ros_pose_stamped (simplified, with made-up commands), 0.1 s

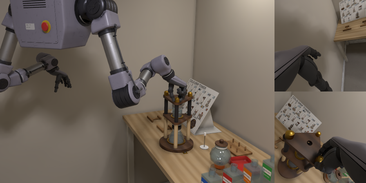R 404 -414 300, -1 -1 -100, 79 -61 0, 17, tips 16 31 124, 22 63 125, 5 64 125, -11 40 61, -27 38 55. L 333 307 292, 0 -1 -100, -100 1 0, 96, tips 15 12 123, 26 -105 124, 5 -106 125, -16 -106 122, -40 -102 103. Base. Camera -827 -835 706, 85 45 -27, 47 -88 -1
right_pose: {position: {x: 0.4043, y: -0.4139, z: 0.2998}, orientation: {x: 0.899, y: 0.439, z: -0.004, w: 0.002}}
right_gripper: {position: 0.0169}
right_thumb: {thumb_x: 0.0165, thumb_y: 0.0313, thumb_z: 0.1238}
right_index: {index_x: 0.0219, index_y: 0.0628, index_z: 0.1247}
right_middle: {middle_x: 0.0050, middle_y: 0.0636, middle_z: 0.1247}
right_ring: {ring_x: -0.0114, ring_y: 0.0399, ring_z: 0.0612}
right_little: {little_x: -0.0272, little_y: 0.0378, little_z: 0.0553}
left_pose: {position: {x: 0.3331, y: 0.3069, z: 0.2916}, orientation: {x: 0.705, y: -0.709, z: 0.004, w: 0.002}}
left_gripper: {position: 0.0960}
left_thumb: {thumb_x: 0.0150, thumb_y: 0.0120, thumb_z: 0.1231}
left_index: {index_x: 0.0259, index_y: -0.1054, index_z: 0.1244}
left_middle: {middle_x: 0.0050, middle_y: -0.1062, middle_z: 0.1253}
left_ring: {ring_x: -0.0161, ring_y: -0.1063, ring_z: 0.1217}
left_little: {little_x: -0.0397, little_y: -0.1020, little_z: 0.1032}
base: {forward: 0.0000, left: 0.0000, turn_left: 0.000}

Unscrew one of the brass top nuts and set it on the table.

right_pose: {position: {x: 0.4041, y: -0.4147, z: 0.3008}, orientation: {x: 0.763, y: 0.647, z: -0.001, w: 0.000}}
right_gripper: {position: 0.0020}
right_thumb: {thumb_x: 0.0170, thumb_y: 0.0582, thumb_z: 0.1131}
right_index: {index_x: 0.0209, index_y: 0.0502, index_z: 0.1209}
right_middle: {middle_x: 0.0050, middle_y: 0.0496, middle_z: 0.1188}
right_ring: {ring_x: -0.0114, ring_y: 0.0410, ring_z: 0.0582}
right_little: {little_x: -0.0272, little_y: 0.0388, little_z: 0.0533}
left_pose: {position: {x: 0.3332, y: 0.3062, z: 0.2914}, orientation: {x: 0.705, y: -0.709, z: 0.004, w: 0.001}}
